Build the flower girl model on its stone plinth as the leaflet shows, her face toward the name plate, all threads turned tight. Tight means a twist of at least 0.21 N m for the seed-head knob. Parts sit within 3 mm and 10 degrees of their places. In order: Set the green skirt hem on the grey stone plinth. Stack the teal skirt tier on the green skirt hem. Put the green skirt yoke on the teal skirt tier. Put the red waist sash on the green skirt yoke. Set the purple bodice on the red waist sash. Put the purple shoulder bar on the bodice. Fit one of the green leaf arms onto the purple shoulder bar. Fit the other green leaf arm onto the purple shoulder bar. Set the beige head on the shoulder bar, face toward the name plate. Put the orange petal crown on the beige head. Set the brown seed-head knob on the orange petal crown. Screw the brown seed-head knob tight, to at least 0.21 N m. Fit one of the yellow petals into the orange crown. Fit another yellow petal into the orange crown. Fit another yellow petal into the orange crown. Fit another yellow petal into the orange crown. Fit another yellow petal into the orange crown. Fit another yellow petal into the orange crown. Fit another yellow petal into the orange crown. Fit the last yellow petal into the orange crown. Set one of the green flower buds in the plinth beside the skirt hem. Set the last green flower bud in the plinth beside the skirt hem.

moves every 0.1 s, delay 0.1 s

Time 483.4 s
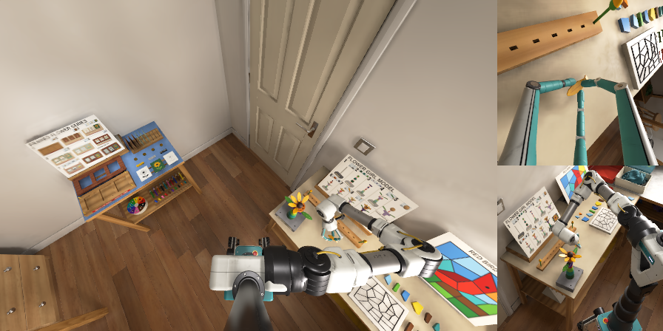C561 R632780275541582460469472409015t500483699i508504697m487509699e646665248

R499499499
R499498499499499501500
R499491499497493504500
R498482500495485509500
R495469501491472515500
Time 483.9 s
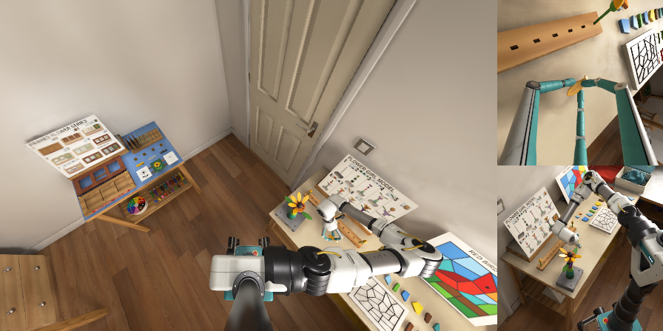C561 R632779275540582460471470409015t500483699i508504697m487509699e646665248

R491459503488462520500
R486453507486455522500
R483452510485452522500
R480452512485451522500
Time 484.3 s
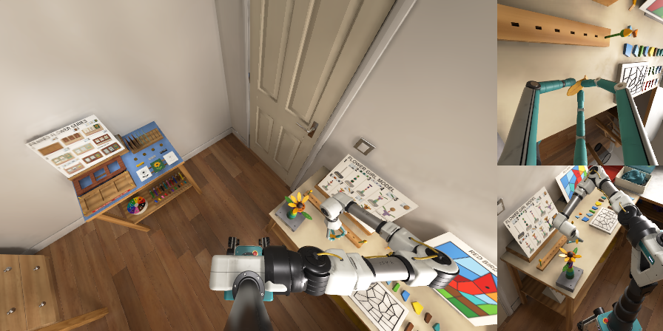C561 R629766277537586466518457411015t500483699i508504697m487509699e647658240

R477454514486450521500m505490497
R475455515486450520500
R473456516487449519500
R471457518488449518500
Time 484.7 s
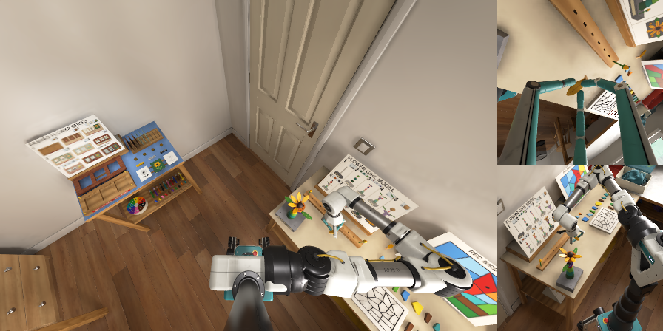C561 R622750282534590472574457449016t500483699i508504697m486509699e647653236

R469458519488449517500
R468460519489448516500
R467462520489447515500
R467463520490447514500
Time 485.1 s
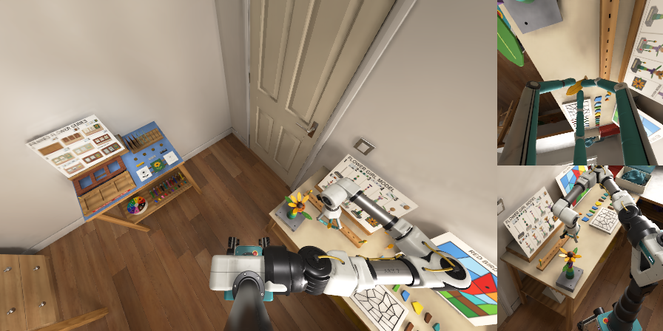C561 R611736290529593479596472511016t500483699i508504697m486509699e647654239

R467464520491447514500
R467466521492447513500
R467468520492446511500
R467470520493446510500
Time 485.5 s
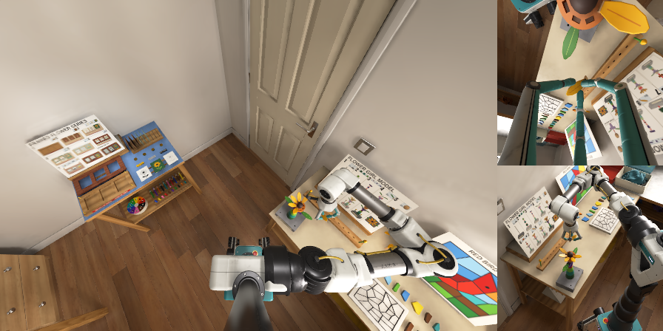C561 R600723298524596486571492570016t500483699i508504697m486509699e647657248

R468473520494446509500e496500529
R471477518494446508500
R474480515495446507500
R479487511496451506500
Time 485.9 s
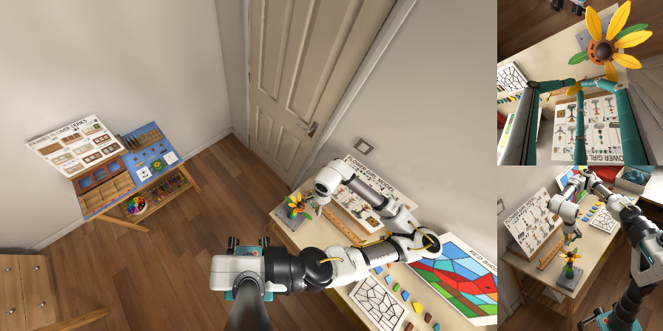C561 R589714306520598494512504599016t500483699i508504697m486509699e645659261

R486494507498460504500
R492502503499474503500
R496506500499486501500
R498506499
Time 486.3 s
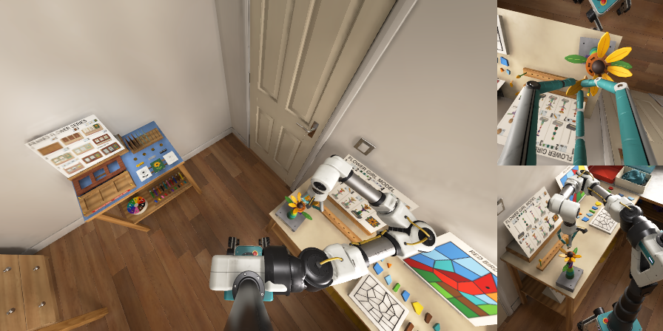C561 R583711309516599499461507592016t500483699i508504697m486508699e644659265

R499503499500498500500
R498500499
hold
hold
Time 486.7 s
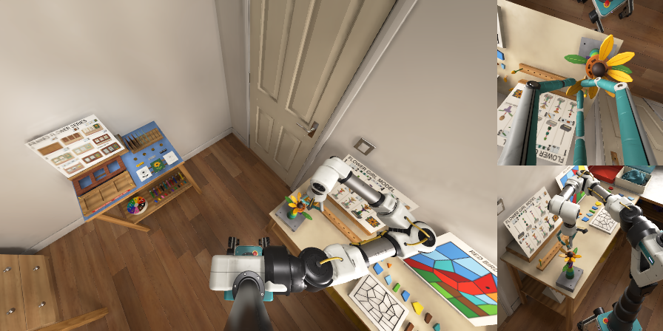C561 R583713309516599499456507590016t500483699i508504697m486508699e644659264

hold
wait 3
R497499499
R494500499499499501500
R493501499
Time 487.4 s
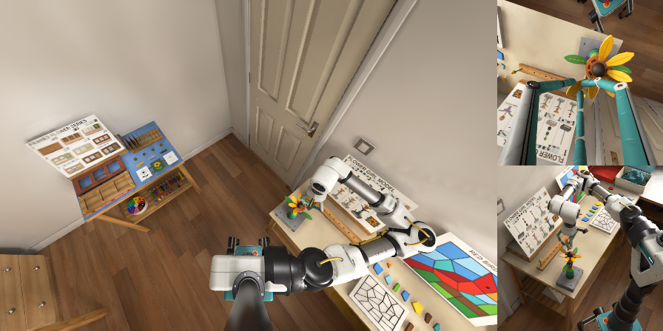C561 R583713309516599500456507590016t500483699i508504697m486508699e644659264

R493502500499499502500
R494502499
R496502499
hold
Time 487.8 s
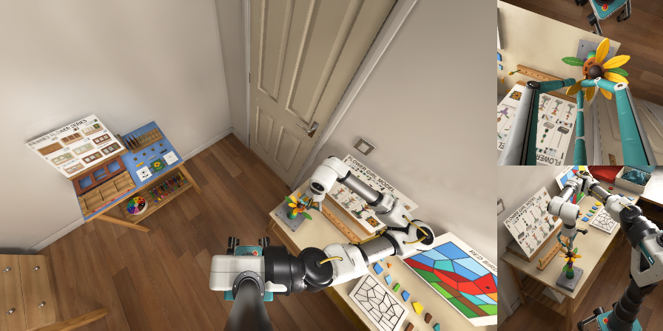C561 R581714309514599498455508589016t500483699i508504697m486508699e644660265

R498501499
R498501499
R498502499
R498503499
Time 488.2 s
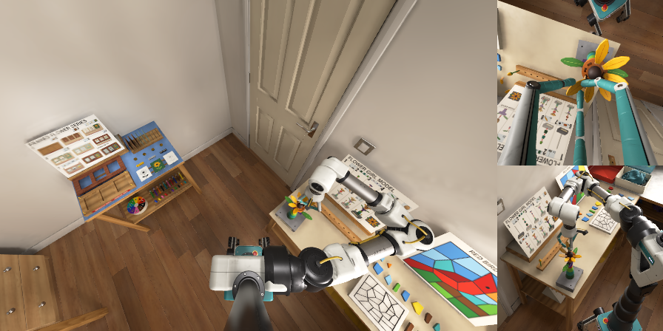C561 R580715309513599498455508589016t500483699i508504697m486508699e644660265

R499503499
hold
hold
R498499499
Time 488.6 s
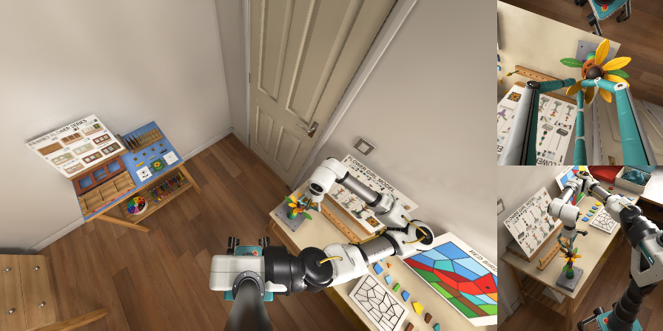C561 R580716309513599498455508589016t500483699i508504697m486508699e644661265

hold
hold
hold
R498500499500499500500
R498502499
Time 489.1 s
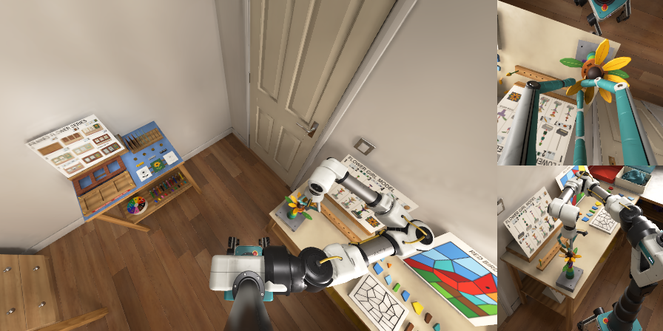C561 R580716309513599498455507589016t500483699i508504697m486508699e644661265

hold
hold
hold
R499502498
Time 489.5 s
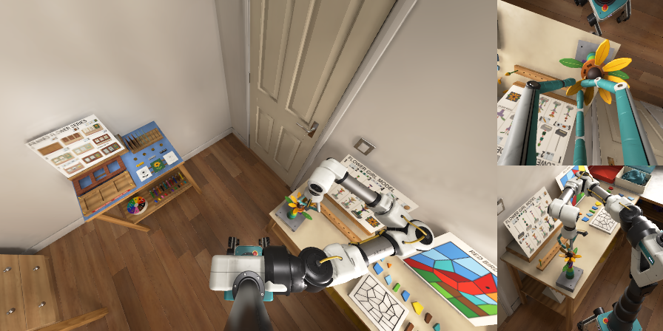C561 R580717309513599498454508589016t500483699i508504697m486508699e644661265

R499504498500500499500
hold
R498501499
hold
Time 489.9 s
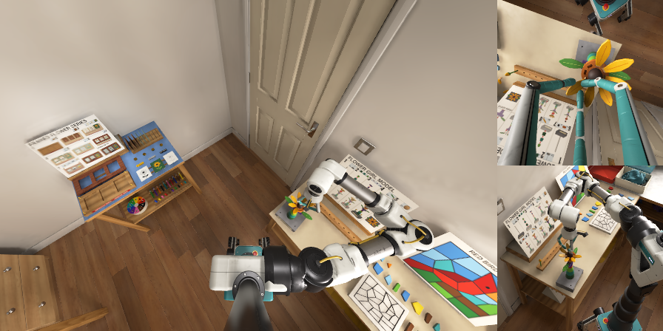C561 R580718309514599498454508589016t500483699i508504697m486509699e644661265

hold
hold
hold
R498499500501501501500
hold
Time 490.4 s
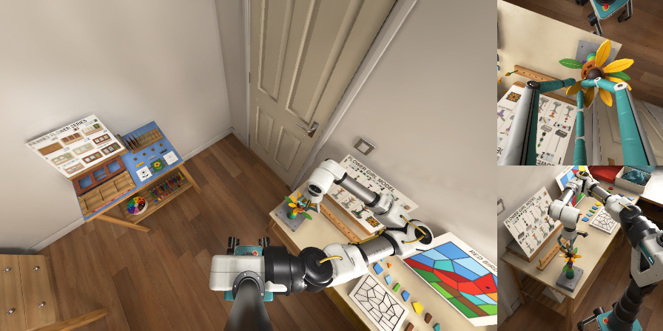C561 R580718309514599498454508589016t500483699i508504697m486508699e644661265

hold
R499499499500500500500
hold
hold
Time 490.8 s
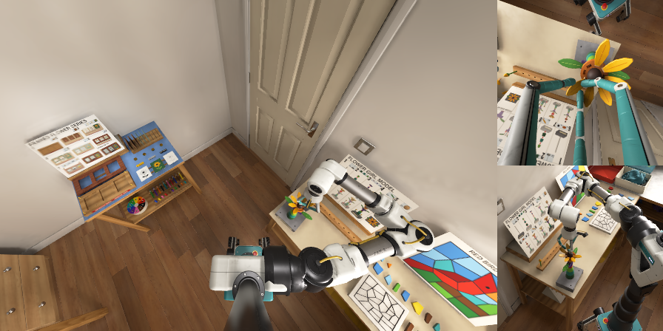C561 R580718309513599499455507589016t500483699i508504697m486508699e644661265

Rt500498499m498501499
R498499499
Rt500498500m498501500
Rt500496500m496502500
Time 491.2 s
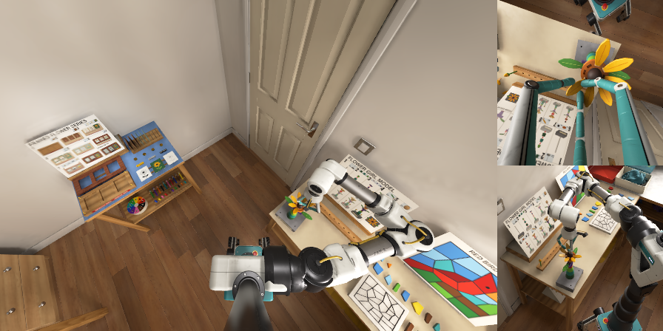C561 R580718309513599499455507589018t500481698i508504697m484510699e644661265

Rt500495501m496502501
hold
hold
hold
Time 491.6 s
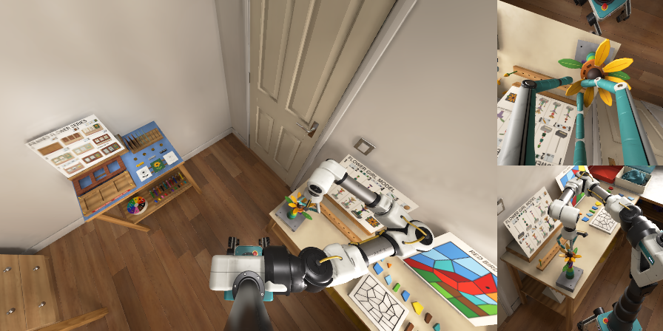C561 R580718309513599499455507589025t500476699i508504697m480512700e644661265

hold
R499483499
R499468499
R498464499
R498471499
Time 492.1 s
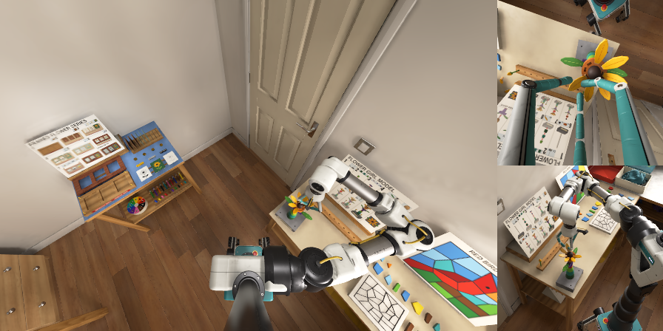C561 R580712310513599499455507589025t500476699i508504697m480512700e644660265

R498483499
Rm499500500
hold
hold
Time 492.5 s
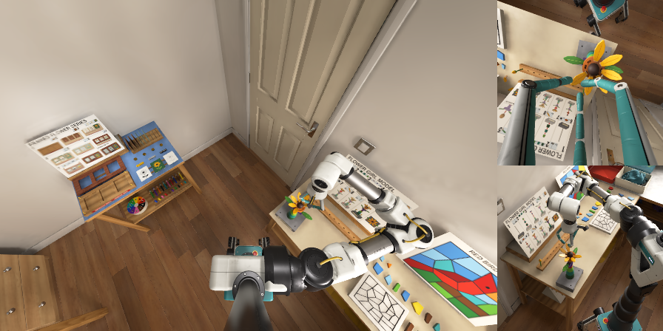C561 R580707309513599499455507589025t500476699i508504697m479512700e643659268

B500499500
B495496501
B486489501
B475480500
B467473500
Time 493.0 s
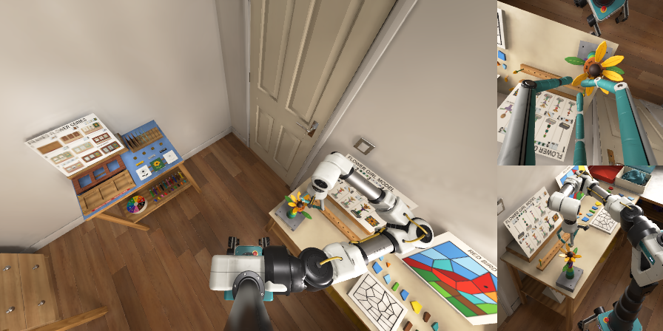C561 R581706309514599498455508589025t500476699i508504697m479512700e645659266

B460468501
B455464501
B452462501
B451462501
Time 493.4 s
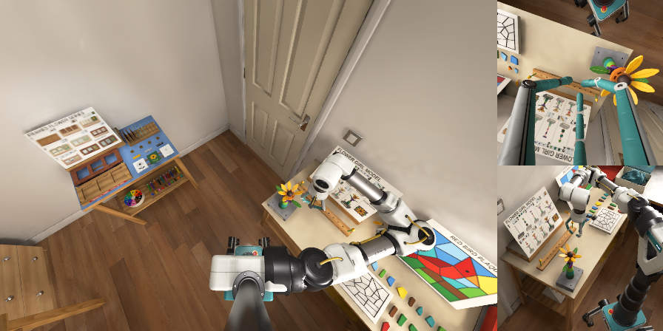C561 R582707309513599499455507589025t500476699i508504697m479512700e646659265

B453463501
B457466500
B463471500
B471478500
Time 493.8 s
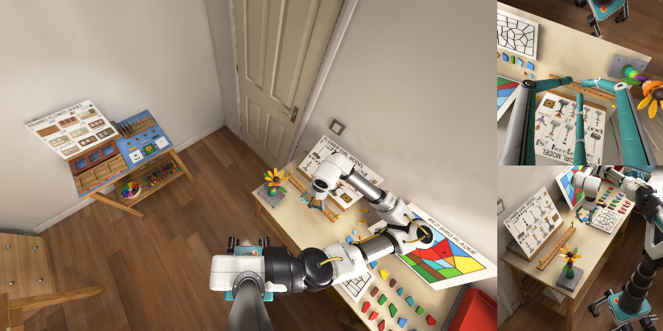C561 R580707310513599499455507589025t500476699i508504697m479512700e643659268

B481485500
B491493500
hold
hold
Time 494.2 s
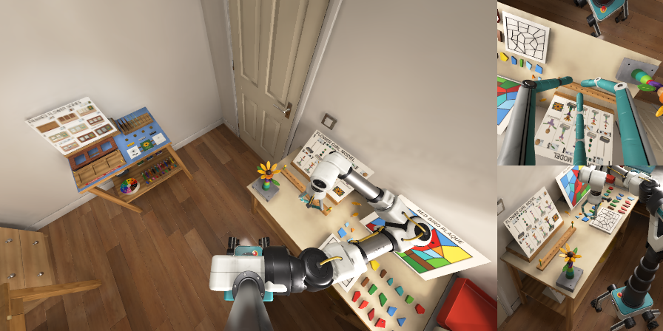C561 R578707310513599499455507589025t500476699i508504697m479512700e640659271

hold
hold
hold
hold
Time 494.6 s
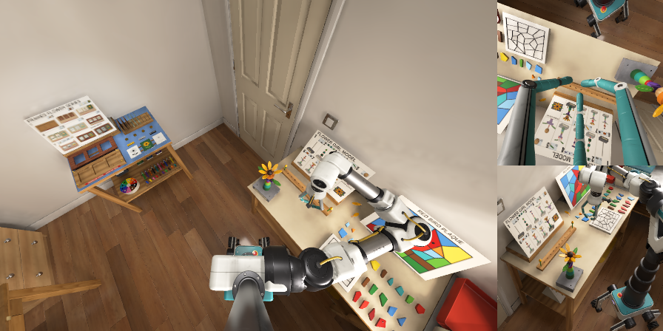C561 R580706309514599499455507589025t500476699i508504697m479512700e643659269

hold
hold
hold
R503499499501508500500t500501500i513508503m501500500
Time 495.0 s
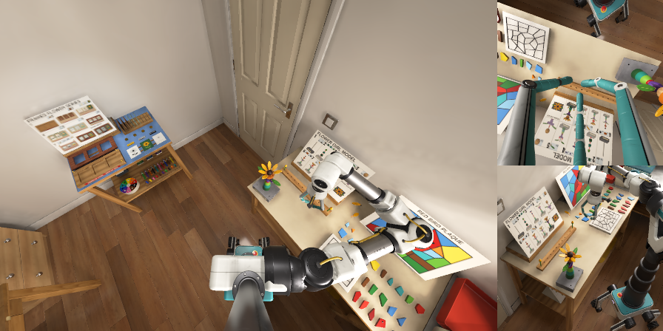C561 R580707309513599499455507589025t500476699i508504697m479512700e643659268

R510502500503517499500
R527511501505530499500
R544522502507540499500
R557530503508544499500
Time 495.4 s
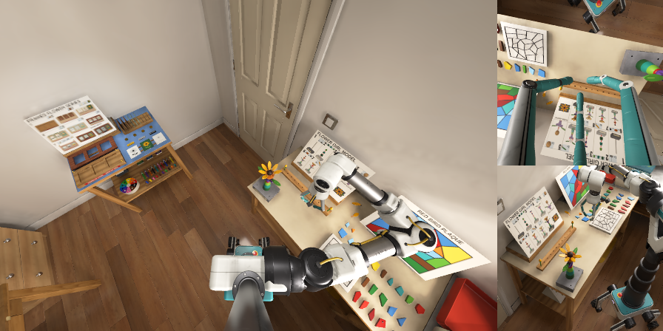C561 R584708310514599499472505596034t500477699i520512700m480512700e645659263

R562534503508543499500
R562536504508541500500
R561537504508539500500
R561538504507538500500
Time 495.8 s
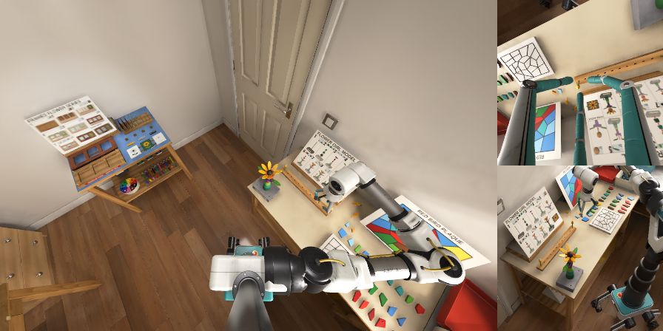C561 R605720312514599500525496597034t500477699i521512700m480512700e647654241

R561538504507537499500e498491470
R561539504507537499500
R560539504508537500500
R560539503508537500500
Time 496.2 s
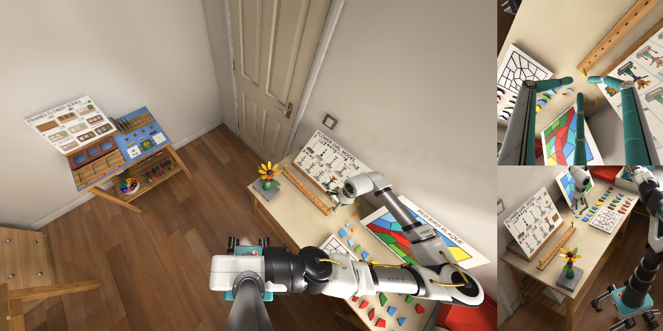C561 R627734314514599502566489574034t500477699i521512700m480512700e647650230

R560539503508537500500
R560540504507537500500
R560540504508537500500
R559540504508538500500
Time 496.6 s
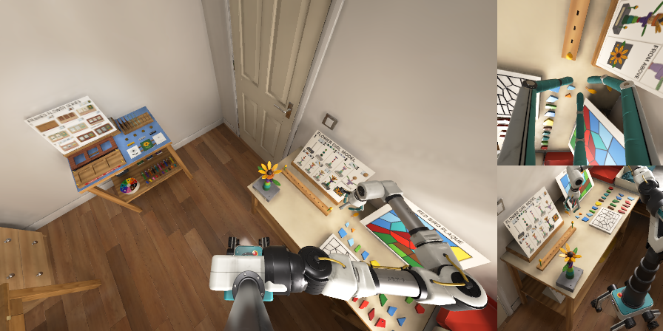C561 R649749316515599503592485535034t500477699i521512700m480512700e646650229

R558540504508539500500
R558541504509541501500
R556541504509542501500
R546535503509539501500
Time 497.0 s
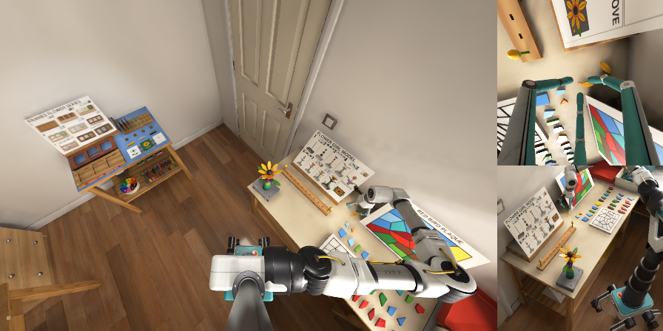C561 R671764318515599504598486487034t500477699i521512700m480512700e647653234

R533527502507534500500
R518517501506524500500
R508508500504516500500
R502502499
